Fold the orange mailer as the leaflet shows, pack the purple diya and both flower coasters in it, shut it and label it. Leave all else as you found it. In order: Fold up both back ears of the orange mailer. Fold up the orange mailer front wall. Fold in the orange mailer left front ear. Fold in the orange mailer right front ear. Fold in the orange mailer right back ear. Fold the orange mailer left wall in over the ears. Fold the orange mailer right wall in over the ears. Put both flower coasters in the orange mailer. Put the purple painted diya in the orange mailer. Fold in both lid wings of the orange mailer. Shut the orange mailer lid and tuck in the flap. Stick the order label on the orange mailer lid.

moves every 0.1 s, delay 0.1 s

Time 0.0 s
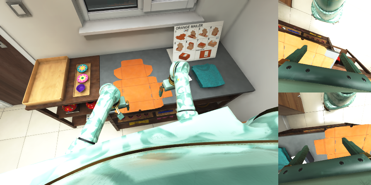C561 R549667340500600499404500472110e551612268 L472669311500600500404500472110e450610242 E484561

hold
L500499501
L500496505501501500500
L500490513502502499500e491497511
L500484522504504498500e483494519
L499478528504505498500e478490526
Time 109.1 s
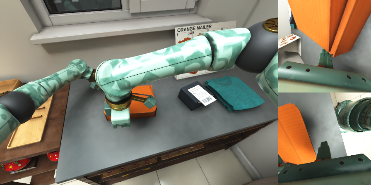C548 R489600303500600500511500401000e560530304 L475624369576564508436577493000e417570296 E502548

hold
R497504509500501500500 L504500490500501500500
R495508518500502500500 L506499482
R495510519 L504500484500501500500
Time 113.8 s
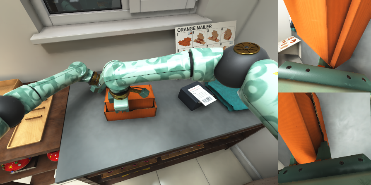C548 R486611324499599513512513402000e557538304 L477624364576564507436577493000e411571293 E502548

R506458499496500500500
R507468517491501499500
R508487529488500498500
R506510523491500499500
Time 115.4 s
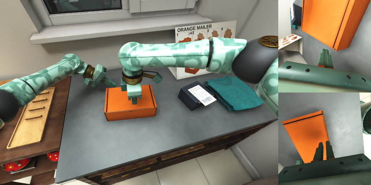C548 R500603331499600506513506401009e569536304 L470616367574567508434575492000e409566294 E502548

R562496498521496503508 L490488498499500508500
R562496498521496504500 L490487497499500509500
R562497497520496504504 L491488495499500509500
R561497497520496503500e567512453 L492488494499500509500
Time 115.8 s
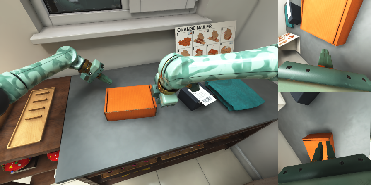C548 R526600332493593537517538409014e600536296 L465611367567574508426567491000e406561294 E502548

R561496498521496503504e563514443 L491488494499500509500
R560495499521496504500 L492487494499500508500
R561495499522496504505 L492487494499500508500
R561494499522497504500 L491487494499501509500
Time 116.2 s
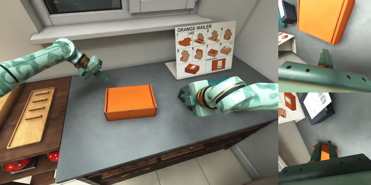C548 R553599331485577562519564426022e627542272 L462606365557582507419557490000e403555294 E502548

R560494499522497503504 L491487494499501509500
R550499499520498503500 L493489495499500507500
R538506498517498503500 L494492496499500506500
R532509498515498503500 L494493497499500505500
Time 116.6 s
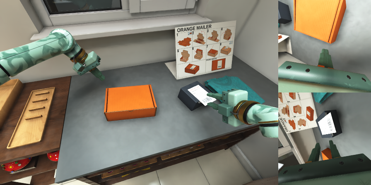C548 R579598331478551583518586452031e641545238 L458601362546589505412546489000e401549295 E502548

R523517497514498503500 L495493497499500505500
R512528496513499503500 L495492496499500505500
R502527497510499502500 L496494497500500505500
R498513498 L497496499
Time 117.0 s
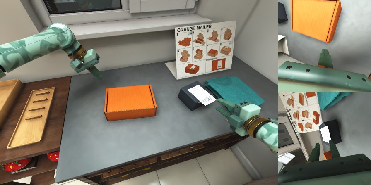C548 R588608330474534591515594469031e641548236 L456598361539592504409539489000e400545294 E502548

R499502499502500501500
L500499499
hold
hold
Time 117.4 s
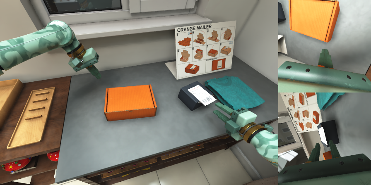C548 R587610329474531591514595472031e641549237 L455598361537593505408537489000e400545294 E502548

hold
R503499504500499500500
R506499508500498500500
R505499507
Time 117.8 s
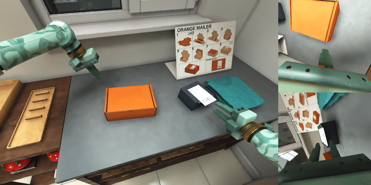C548 R588610331473531591514595472031e641549237 L455598361537593505408537489000e400545294 E502548

hold
hold
hold
R496506512500501499500
R493511524500502499500e493510530
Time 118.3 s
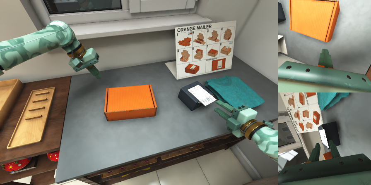C548 R589609332472531591515595473031e641549237 L455598361537593505408537489000e400545294 E502548

R493510524500502500500
R496504517
R498500507
R499497503
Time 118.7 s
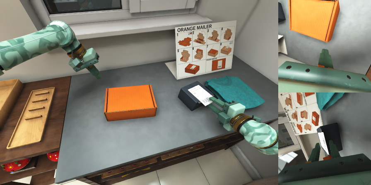C548 R586613341474531592514595472031e639552247 L455598361537593505408537489000e400545294 E502548

hold
hold
hold
R500499499500500500469
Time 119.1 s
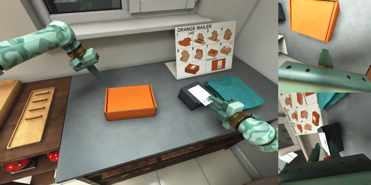C548 R586612342474531592514595472031e638552247 L455598361537593505408537489000e400545294 E502548

hold
hold
hold
hold
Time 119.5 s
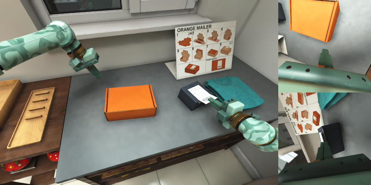C548 R586612342474530592514595473000e639552247 L455598361537593505408537489000e400545294 E502548

hold
R495477499 L507500497499500501500e504495503
R487456499500502500500 L514500495499500503500
R468459497503504501500 L518498494500500504500
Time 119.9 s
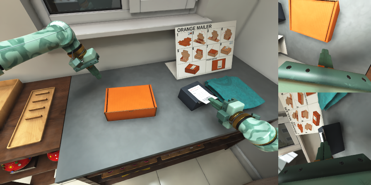C548 R585606342475530592514595473000e639549245 L457598360536593504407536489000e402544295 E502548

R450481496504507501500 L517500494500500504500
R440493497504509501500 L517501495499500503500
R439496496504509501500e469531555 L516500495499500503500
R439497495505508501500e460537554 L517499495500500504500
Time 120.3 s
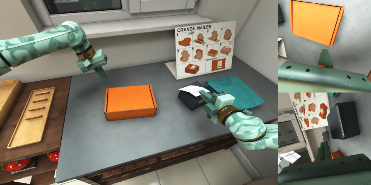C548 R567598341482526595511596476000e635554257 L464598358531595503406532488000e405543297 E502548

R439497495505508501500e451543549 L517499494500500504500
R440496496505509501500e443548540 L517500494500500503500
R439495496505509501500e436550531 L517499495500499503500
R439496495505509501500e430549522 L517499495499500503500
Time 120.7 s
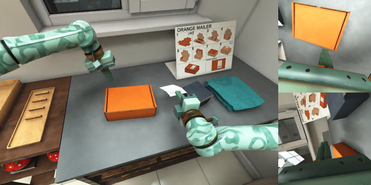C548 R541597338494520598506598480000e615572277 L471598356526596503404526488000e409541299 E502548

R439497495505508501500e427544513 L517500494499500504500
R438499495505507501500e427536506 L517500494500500504500
R439501494504505501500e430526502 L516499494500500503500
R445505494e440516500 L514499495500500503500
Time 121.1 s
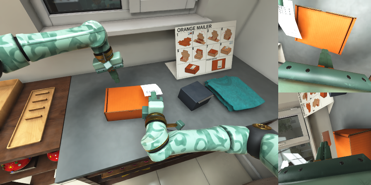C548 R515597336506514599502599486000e584590283 L478598354521598502403521488000e415539302 E502548

R456509496e455508499 L512499496500500503500
R475518498e475504497 L508499498
R491524499e492503496
R499518499e500502498 L500500499
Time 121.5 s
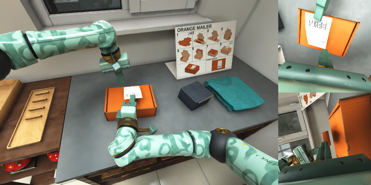C548 R497601334508513599501599487000e564595282 L483598353517599502402517487000e420538304 E502548

hold
R501501500500500500500
hold
L503501500500500501500
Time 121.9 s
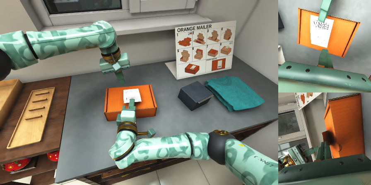C548 R496606334508512599502599488000e564596281 L483598353517598502402517487000e420538304 E502548

R505501501 L518512500499500509500
R509503502 L532524501497500517500
R509507502 L530527501498500514500
R504508501 L517523500
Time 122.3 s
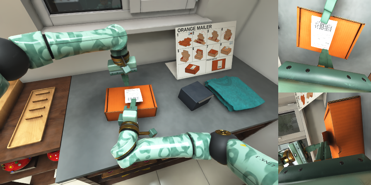C548 R498607335508512599502599488000e566596281 L490603353505600500401505487000e433539307 E502548

R498505499 L504513499
L501504499
hold
R501500500
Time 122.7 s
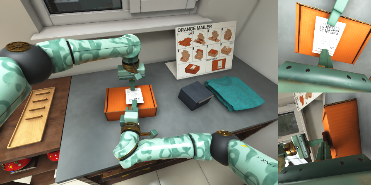C548 R499609335508512599501599488000e567596281 L494610353500600499401500487000e440542307 E502548

hold
hold
L501505500
L501511501
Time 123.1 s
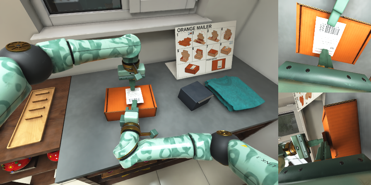C548 R499609335508512599501599488000e567596281 L494610353500600499401500487000e440542307 E502548

L501513500
L500511500
L500506499
R500499499500500501510
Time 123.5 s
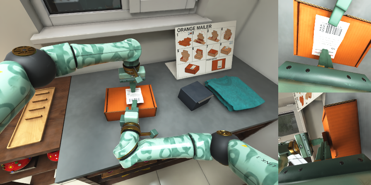C548 R499609336508512599502599488000e567596281 L495614354501600500401501487000e441545307 E502548

R500497498
R499495498
R499495495
R499496491
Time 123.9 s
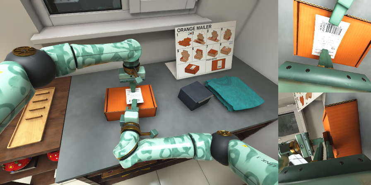C548 R499608335508512599501599488010e567596281 L495614354500600500401500487000e441545307 E502548

R499497486
R502496486500499500500
R518495495498493500500e531488508
R536493508495486499506 L500504499
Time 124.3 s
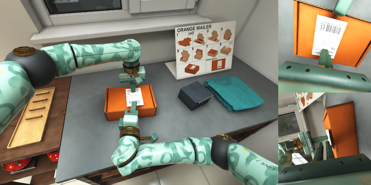C548 R499607330507513599501599487010e567598279 L495614354501600500401501487000e441545307 E502548

R544491517491484500500 L500496497
R544490521487486500516 L501489493
R540487526483491499500e556442511 L502490481
R537486529479495498517e544441508 L503498471
